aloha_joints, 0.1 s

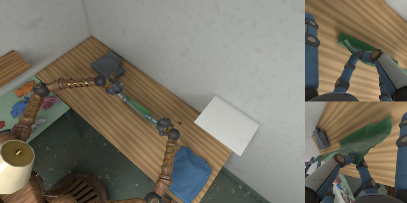R joints 48 83 -83 77 -72 61 6, 887 -224 1048, 31 59 -74, -88 -12 -47, 0, tips 0 -9 181, 129 0 171, 5 6 182, -124 0 174. L joints 42 86 -83 90 -111 71 32, 890 195 1051, 48 -14 -86, 83 -25 50, 0, tips 0 11 179, 123 0 175, 0 -6 181, -116 0 177. Torso joints 301. Base. Camera 303 -539 2520, 41 28 -87, 65 -76 6
[0.732, 1.495, -1.441, 1.570, -1.929, 1.246, 0.564, 0.00, 0.000, 0.011, 0.179, 0.123, 0.000, 0.175, 0.000, -0.006, 0.181, -0.116, 0.000, 0.177, 0.841, 1.456, -1.453, 1.337, -1.263, 1.059, 0.100, 0.00, 0.000, -0.009, 0.181, 0.129, 0.000, 0.171, 0.005, 0.006, 0.182, -0.124, 0.000, 0.174, 0.301, 0.000, 0.000, 0.000]

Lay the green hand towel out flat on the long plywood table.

[0.787, 1.466, -1.459, 1.660, -1.948, 1.230, 0.579, 0.00, 0.000, -0.021, 0.156, 0.129, 0.000, 0.171, 0.000, 0.040, 0.141, -0.116, 0.000, 0.177, 0.897, 1.451, -1.489, 1.451, -1.318, 1.023, 0.112, 0.00, 0.000, 0.028, 0.154, 0.129, 0.000, 0.171, 0.000, -0.046, 0.141, -0.129, 0.000, 0.170, 0.301, 0.000, 0.000, 0.000]
